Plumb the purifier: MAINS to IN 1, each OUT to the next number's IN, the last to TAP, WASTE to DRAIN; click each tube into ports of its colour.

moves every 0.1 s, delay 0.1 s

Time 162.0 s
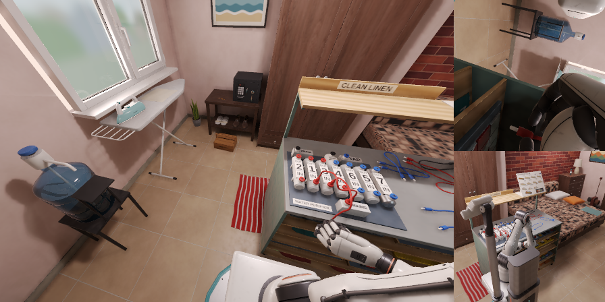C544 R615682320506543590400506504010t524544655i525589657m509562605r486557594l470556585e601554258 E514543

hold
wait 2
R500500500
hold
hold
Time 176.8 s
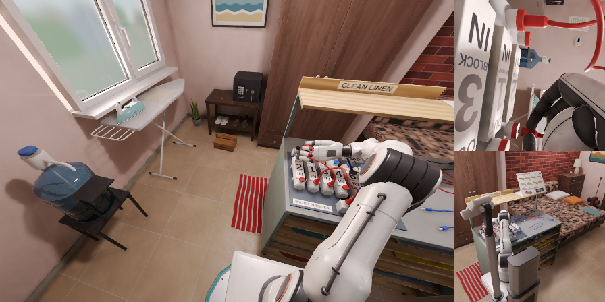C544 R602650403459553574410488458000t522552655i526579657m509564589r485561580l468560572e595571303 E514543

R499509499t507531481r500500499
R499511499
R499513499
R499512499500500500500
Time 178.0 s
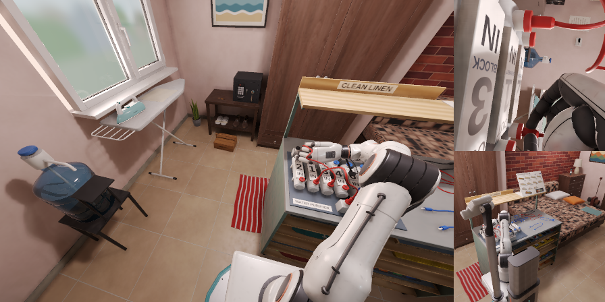C544 R602652403459553574410489458000t521552654i526579657m509564589r485561580l468559572e595571304 E514543

R499496500
hold
hold
hold
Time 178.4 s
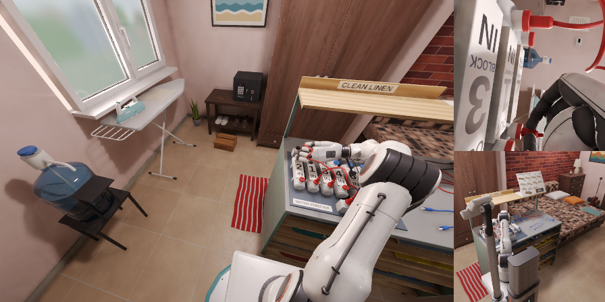C544 R602652402459553574410489458000t521552655i526579657m509564589r485561579l468559572e595571303 E514543

Rt506522487i505479486m500500503r500499502l501499502
Rt504503497i501498495m500499505r500497509l501498504
Rt503489502i499512499m499498513r500497507l501497510
R500497499t502487502i498515500m500499508r500498511l501498507
Rt501486502i498515502m500500504r500499509
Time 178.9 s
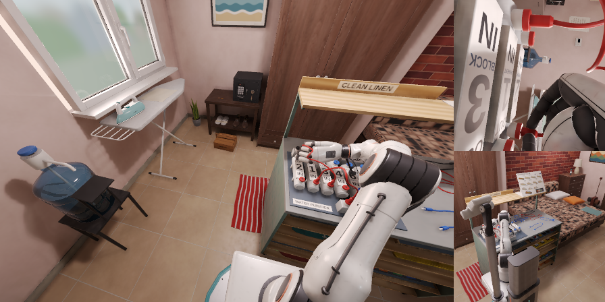C544 R602652402459552575410489458005t524547655i526585655m509562599r485558587l469556579e595571303 E514543

Rt500495499i499506501m500500503r501500509l501500504
Rt500500498i500500501m500499505
R499499498i500498500
R502495493
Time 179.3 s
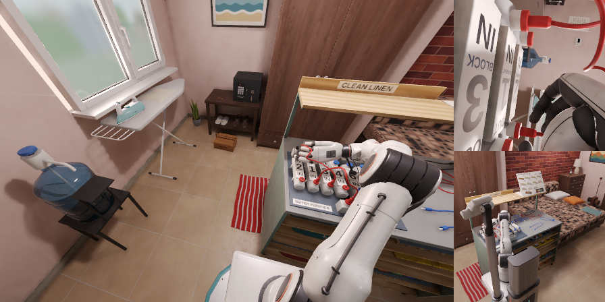C544 R602651402459552574410488458017t524539655i524594657m509561604r486557596l470556584e595571303 E514543

R505491488
R509487482r499500500
R513487477r499500499l500499500
R517488475r499500498
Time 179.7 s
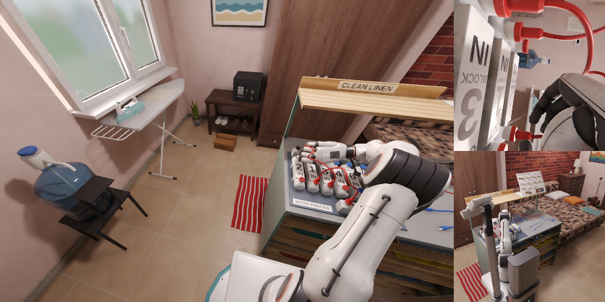C544 R605649398459553575410489458016t524540654i524594657m509561605r486557597l470556584e595568300 E514543

R520493474
R520495475m499501501r500500498l501500501
R520497475
R521497475
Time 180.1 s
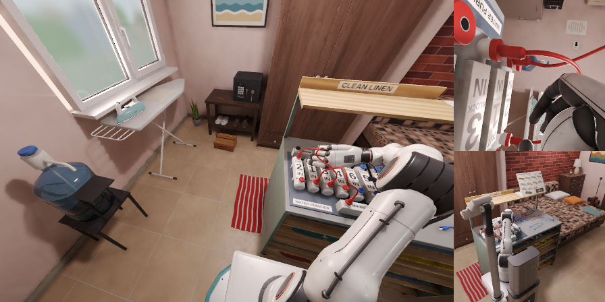C544 R613645387459553575410489459016t524540654i524594657m509561605r485557595l470555584e598566295 E514543

R519497477
R511498486
R503500495i500499500
hold
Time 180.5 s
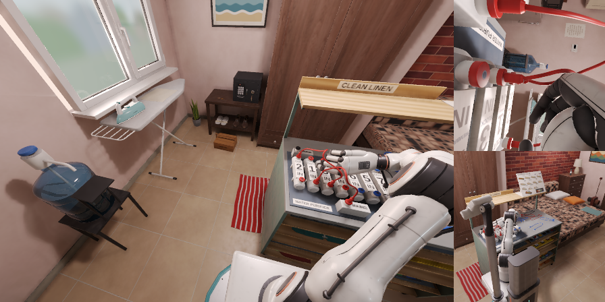C544 R620644379459552575410488459016t524540654i524594657m508562606r486557594l470555585e601566291 E514543

hold
R508497489
R517496479i500499499m501500500
R522495473
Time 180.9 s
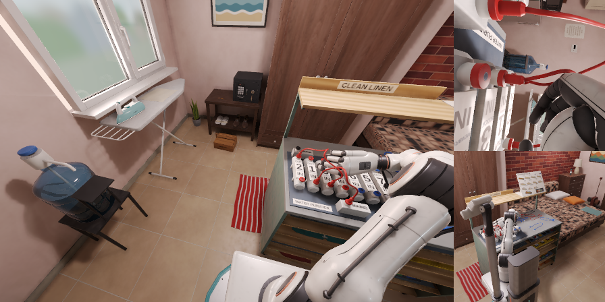C544 R622644377459553574410488458016t524540654i524593657m508562606r486557594l470555585e601566291 E514543

R521496474i500499499
R521497475
R521496475m499500500
R520496475
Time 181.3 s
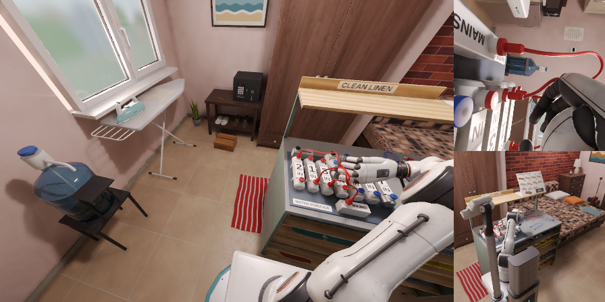C544 R632643365459552575410489459015t524540654i524592656m509562606r486557594l470555585e606568285 E514543

R519496475i500501501
R518497477
R515497481
R508498490
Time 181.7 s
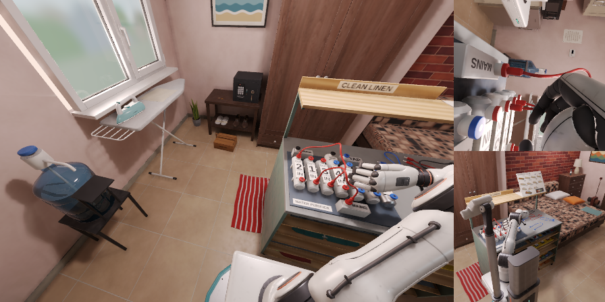C544 R641641356459552575410489459016t524540654i525593657m508562606r486557594l470555585e610570282 E514543

hold
hold
hold
hold
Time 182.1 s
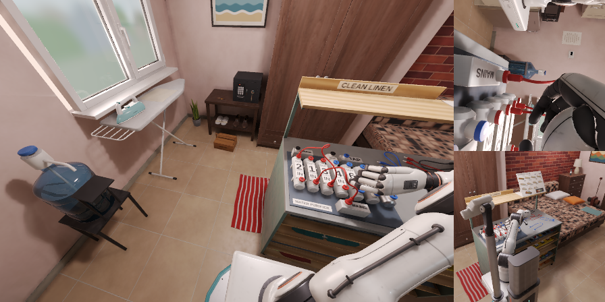C544 R642641354459552574410488458016t524540654i525593657m508562606r486557594l470555585e611571282 E514543

hold
R498499500
hold
hold
R498499499
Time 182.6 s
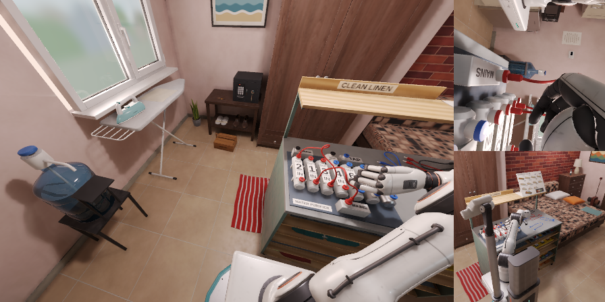C544 R642641354459553574410488458016t524540654i525593657m508562606r486557594l470555585e611570282 E514543

hold
hold
B500498500
B500491500
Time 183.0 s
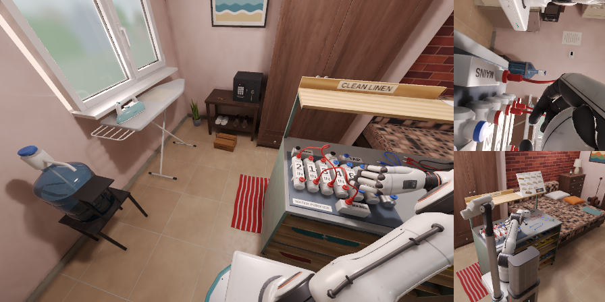C544 R642641354459553574410488458016t524540654i525593657m508562606r486557594l470555585e611570282 E514543

B500481500
R501499499 B500471500
B500462500
B499454500
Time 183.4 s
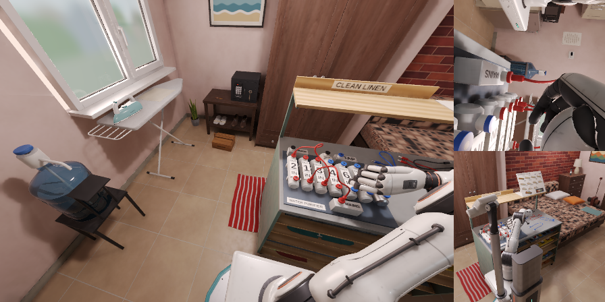C544 R642641354459553574410489458016t524540654i525593657m508562606r486557594l470555585e611570281 E514543

B499448500
B499441500
B500437500
B500434500
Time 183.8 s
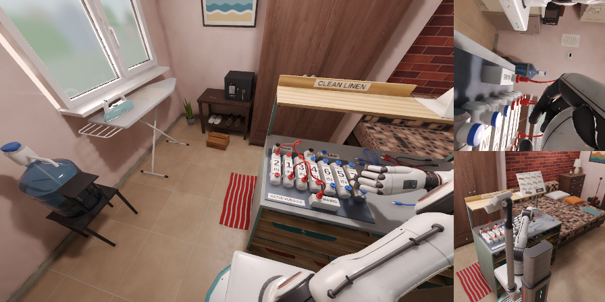C544 R642641354459553574410488458016t524540654i525593657m508562606r486557594l470555585e607570282 E514543

B500431500
B499432500
B499432500
B499435500
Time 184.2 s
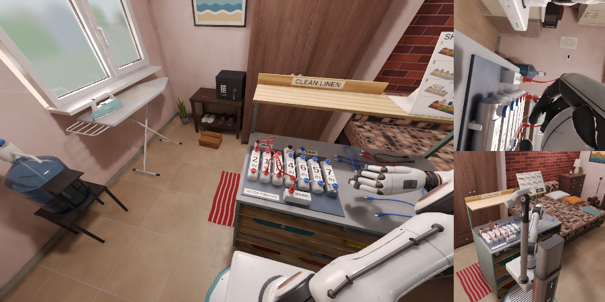C544 R642641354459553574410488458016t524540654i525593657m508562606r486557594l470555585e610570282 E514543

B500438500
B500443499
B500451499
B499458500
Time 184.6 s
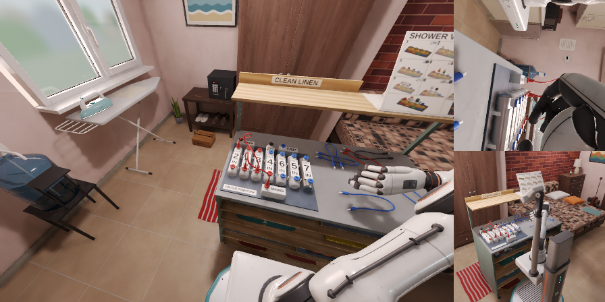C544 R642641354458552574410488458016t524540654i525593657m508562606r486557594l470555585e610570282 E513543

B500466500
B500475500
B500485500
hold
